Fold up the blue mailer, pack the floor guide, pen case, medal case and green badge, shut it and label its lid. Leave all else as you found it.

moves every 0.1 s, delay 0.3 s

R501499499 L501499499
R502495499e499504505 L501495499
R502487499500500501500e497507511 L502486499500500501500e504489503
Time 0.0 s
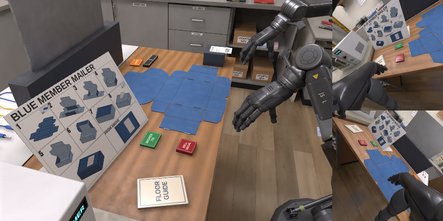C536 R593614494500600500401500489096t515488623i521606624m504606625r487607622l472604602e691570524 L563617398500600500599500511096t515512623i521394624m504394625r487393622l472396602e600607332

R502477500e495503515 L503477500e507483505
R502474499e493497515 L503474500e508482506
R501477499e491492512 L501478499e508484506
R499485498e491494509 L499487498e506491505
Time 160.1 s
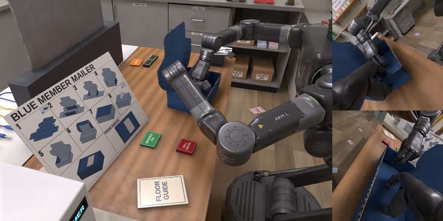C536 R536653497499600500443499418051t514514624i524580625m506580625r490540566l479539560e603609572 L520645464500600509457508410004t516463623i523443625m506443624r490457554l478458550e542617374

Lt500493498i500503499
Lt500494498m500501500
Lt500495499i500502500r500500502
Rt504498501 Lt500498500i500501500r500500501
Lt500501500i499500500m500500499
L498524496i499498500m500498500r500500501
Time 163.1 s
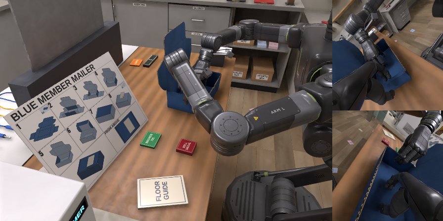C536 R536653497499600500443499418047t515515624i523575625m506577625r490540561l479540555e604609573 L521640464498600496458496409031t515477624i524430625m507430625r490459570l479461560e539612378

R501505500r500500502 L500491499
R501500500t499500501l500500502 L500489500r500501498
R502495500r500500501 L501487500
R502483500t499499500i500501500m500501500r500500502l500500502 L501482498500497500500
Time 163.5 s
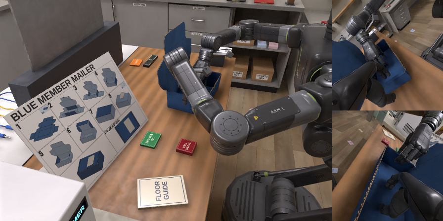C536 R536653498500600499443499418049t516515624i523578625m506579625r490541563l479539556e604609573 L520638463498600496458496409050t515486624i524420625m507421625r490459567l479461560e539611378

R502468500 L502476493501491500500
R502454501499501501500r500500502 L502476487501484500500e505487481
R503445502500502500500 L502482481501477500500
R509446509500508500500e507470507 L501487479500474500500
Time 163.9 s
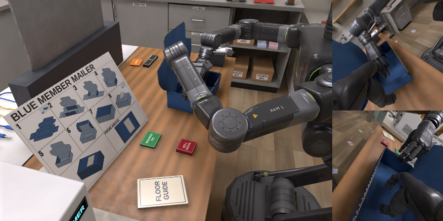C536 R536649498499600499443499418051t515514624i523580625m506580625r490541565l478539559e604608573 L520632463498600496460496408052t515487624i524420625m507420625r490460566l479461560e538609378

R519458521500517499500 L501490479501473500500
R526472532500525499500 L501491480501473500500
R529484536500529499500 L502492480501472500500
R529490535500529500500 L502492480501472500500
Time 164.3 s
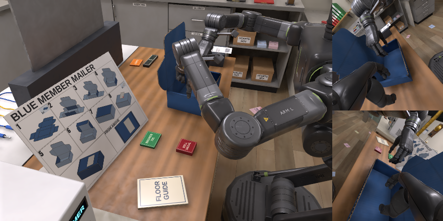C536 R538629500499600498437498423052t515513624i523580625m506580625r490541566l478539559e604599574 L520625455500600497491497401052t515487624i524420625m507420625r490460566l479461560e542604368

R529493535500529499500 L502492480501472500500
R529492535500528499500 L502493480500473500500
R529492535501528499500 L501492480500473500500
R527493533501527499500 L501493480500474500500
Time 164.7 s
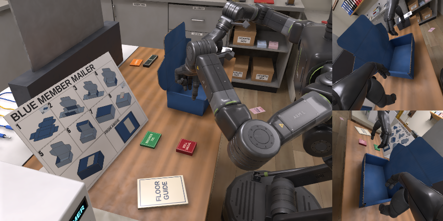C536 R550622514498600499412498453052t515513624i523580625m506580625r490541566l478539559e620593583 L520622447500600499529499404052t515487624i524420625m507420625r490460566l479461560e547602357

R524494528500524499500 L502493481501476500500
R519494523500520499500 L502495486500482500500
R516495518501515499500 L501497493500490500500
R510497512501510499500
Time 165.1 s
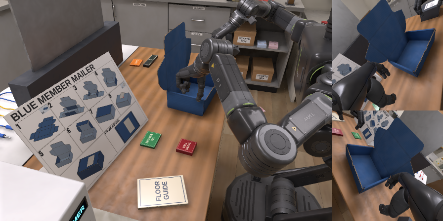C536 R561620528499600499401499489052t515513624i523580625m506580625r490541566l478539559e635591588 L521619440501600499562499421052t515487624i524420625m507420625r490460566l479461560e552599350

R505499506
hold
hold
hold
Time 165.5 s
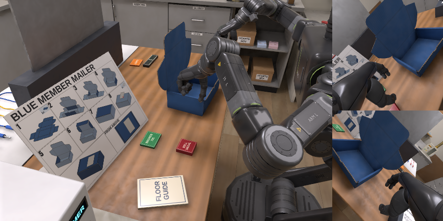C536 R566618534499600500400499509052t515513624i523580625m506580625r490541566l478539559e643590589 L521618437501600500571499430052t515487624i524420625m507420625r490460566l479461560e554598348

hold
L501499500
L502498499
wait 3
L495504485501504501500t500505500i500495500m500494500
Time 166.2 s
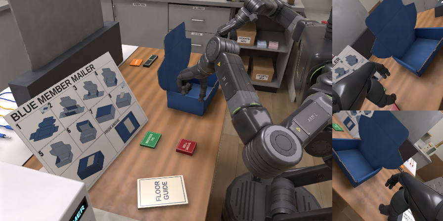C536 R566618534500600500400500509052t515513624i523580625m506580625r490541566l478539559e643590589 L521618437501600500571499430052t515487624i524420625m507420625r490460566l479461560e554598348

L490508468502509501500t500511500i500489500m500489500
L484512452502513501500t500516500i500485500m500484500
L482514445503514501500t501514501i500483500m500483500
L481515442503515501500t500515499i500485499m500484500
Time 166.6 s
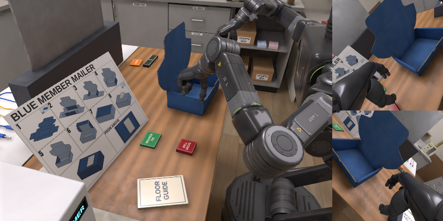C536 R566618534500600500400500509052t515513624i523580625m506580625r490541566l478539559e643590589 L521619436500600500570500428054t515488624i524419625m507419625r490460566l479461560e555598346

L480515442503515502500
L480515443503516502500t500506498
L480516442503516502500
L480516442502516502500
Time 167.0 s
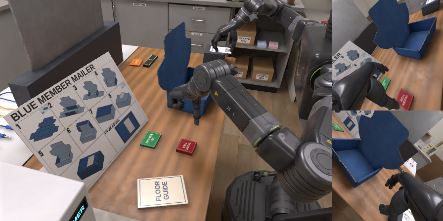C536 R566618534500600500400500509052t515513624i523580625m506580625r490541566l478539559e643590589 L513624415500600504555503417094t515506625i524397625m507398626r490460566l479461560e571599333

L480515443502516502500
L481514446502515501500
L483513451502514501500e487504507
Re501497500 L486512459502512501500
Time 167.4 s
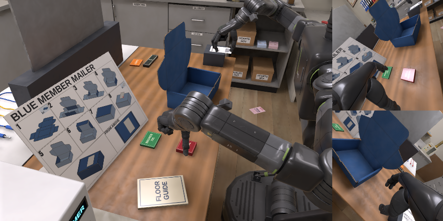C536 R567618534500600500400500509052t515513624i523580625m506580625r490541566l478539559e643590589 L505631392498600508536508407096t515512623i524394624m507393626r490460566l479461560e578598329

L489508467501509502500
L492506476500507501500
L494504483500505500500
L497502490500503500500
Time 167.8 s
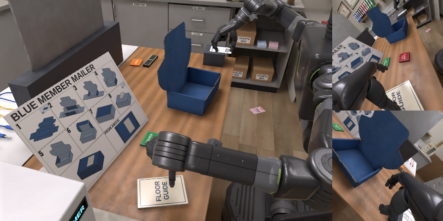C536 R566618534500600500400500509052t515513624i523580625m506580625r490541566l478539559e643590589 L497636372499599513517513402096t515512623i524394624m507393626r490460566l479461560e574599331

hold
L501499500
hold
hold
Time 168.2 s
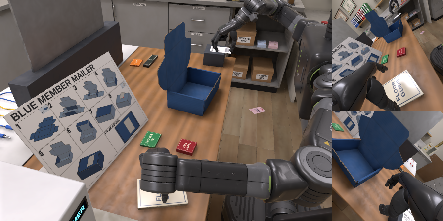C536 R566618534500600500400500509052t515513624i523580625m506580625r490541566l478539559e643589589 L494639364499599514510514402096t515512623i524394624m507393626r490460566l479461560e569601334

hold
hold
L500498501
hold
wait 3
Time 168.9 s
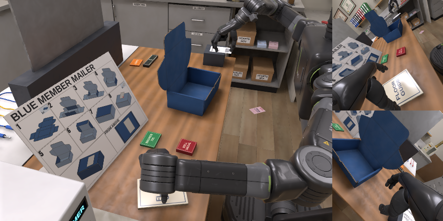C536 R566618534500600500400500509052t515513624i523580625m506580625r490541566l478539559e643589589 L494639364499599514510514401096t515512623i524394624m507393626r490460566l479461560e569601334

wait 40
L501512501
L501524502
L501531503
L500526504
L500519505499499500500
L500511505497499500500
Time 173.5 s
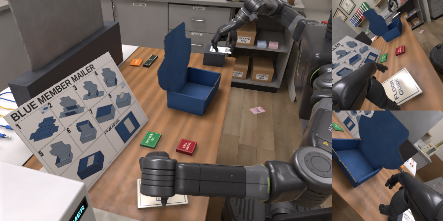C536 R566618534500600500400500509052t515513624i523580625m506580625r490541566l478539559e643589589 L494643364499599513510514401096t515512623i524394624m507393626r490460566l479461560e570602334

L501507506495500500500
L500506507493500500500
L500506506492500499500
L500505504492500499500
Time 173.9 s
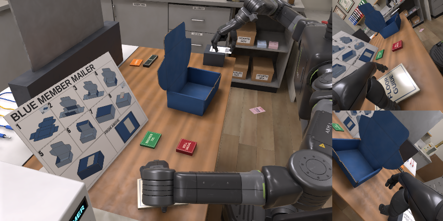C536 R566618534500600500400500509052t515513624i523580625m506580625r490541566l478539559e643589589 L494652366499599512511512401096t515512623i524394624m507393626r490460566l479461560e570604335

L500504502t500498501
Lt500498501m499500500
hold
L501504500498500499500
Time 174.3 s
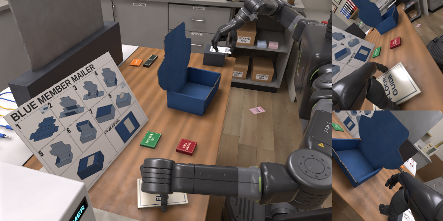C536 R567618534500600500400500509052t515513624i523580625m506580625r490541566l478539559e643589589 L494654367500600502511502401096t515514622i524394624m507394625r490460566l479461560e569604335

Lt500498501
L500504500m499500501
L500503500t500499500i500505501m500507501
L500501500499500500500
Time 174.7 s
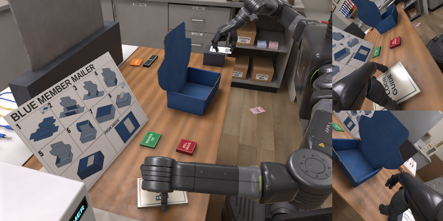C536 R567618534500600500400500509052t515513624i523580625m506580625r490541566l478539559e643589589 L494654367499600502511502401096t515513623i524394624m507394625r490460566l479461560e569604335

L501500500i500505501
Li500501500m500507501
hold
Lm500506500
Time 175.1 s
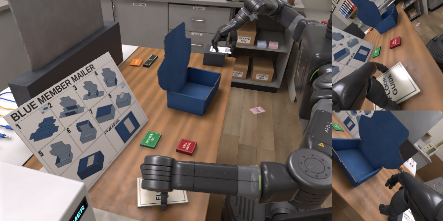C536 R567618534500600500400500509052t515513624i523580625m506580625r490541566l478539559e643589589 L494654368499600502510502401096t515512623i524398625m507396625r490460566l479461560e569604335

Lm500506500
Lt500497501i500502500m500501500
L501500499t500488503i500504501m500503501l500500499
L501498499t500483503i500506501m500505501r500500497l500500497
L501496500t500481504i499508502m500508501
L500493500i499509502m500510501r500500497l501500497
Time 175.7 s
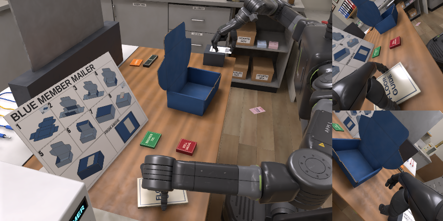C536 R566618534500600500400500509052t515513624i523580625m506580625r490541566l478539559e643589589 L494654367499600501511501401096t515513623i524399625m507399625r490460566l479461560e569604335

L500490500t500484503r500500497l501499498
L501487501l501499498
L501483501m500508501r500500497l500500498
L501480501
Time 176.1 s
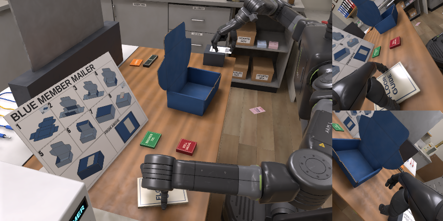C536 R566618534500600500400500509052t515513624i523580625m506580625r490541566l478539559e643589589 L494653367500600501511501401095t515509624i524399625m507399625r490460563l479461557e569604335

L501483501r500499497l500500498
L501490501
Ll500499498
Lr499499498l500499498
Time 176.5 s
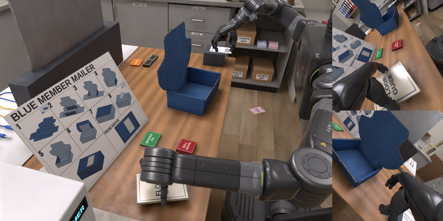C536 R566618534500600500400500509052t515513624i523580625m506580625r490541566l478539559e643589589 L494647367499600501511501401095t515509624i524399625m507399625r490460560l479460554e569603335

hold
L501497500
L501487500r500498499l500499499
L501474502500498500500
L503460508500496500500
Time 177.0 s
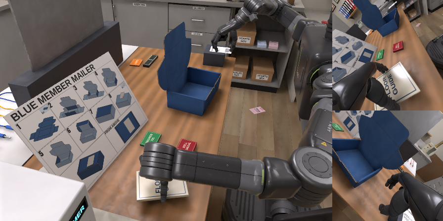C536 R566618534500600500400500509052t515513624i523580625m506580625r490541566l478539559e643589589 L494645367499600501511501401095t515509624i524399625m507399626r490459556l478459551e569602335

L506454517500494500500
L510463532500491500500
L514477546500489500500
L516490554500487500500
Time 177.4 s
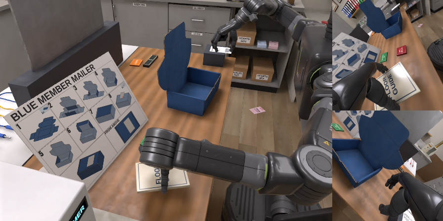C536 R566618534500600500400500509052t515513624i523580625m506580625r490541566l478539559e643589589 L495634369500600501514501401095t515509624i524399625m507399626r490457556l478458551e569601335

L517496557500487500500
L517498557501487500500e501498499
L517499556501487500500e495498503
L516498555500487500500e489500507
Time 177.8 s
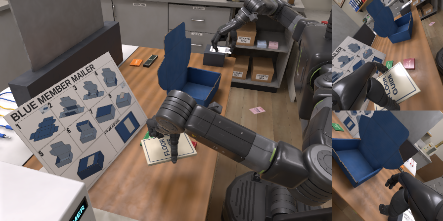C536 R566618534500600500400500509052t515513624i523580625m506580625r490541566l478539559e643589589 L500626387499600500530500404095t515509624i524399625m507399626r490457556l478458551e571599333

L517499557500487500500e484502511
L517499557501487500500e479503516
L517498557501487500500e474503521
L517498556500487500500e470503525
